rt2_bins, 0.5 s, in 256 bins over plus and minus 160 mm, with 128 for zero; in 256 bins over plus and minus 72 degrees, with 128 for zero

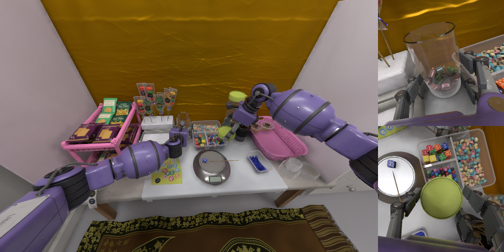R 774 -233 539, 17 32 -93, 89 -45 0, 86. L 891 -7 476, 92 -18 -34, -19 -98 0, 80. Camera 306 -5 973, 77 -5 -64, -6 -100 0

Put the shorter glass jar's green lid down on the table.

0 100 79 85 128 128 127 116 128 128 128 128 128 128 116
